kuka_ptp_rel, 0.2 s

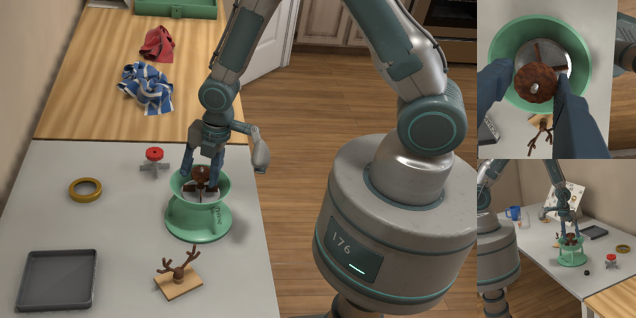R joints 54 37 126 0 16 -84, 279 -346 145, 1 -1 -100, -50 87 -1, 57. Torso joints 274. Base. Camera 870 352 920, -55 -57 -61, -77 63 10

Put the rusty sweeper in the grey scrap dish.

PTP_REL {A1 -0.03, A2 -0.02, A3 -0.15, A4 -0.04, A5 0.26, A6 0.07}
GRIP(17.2)
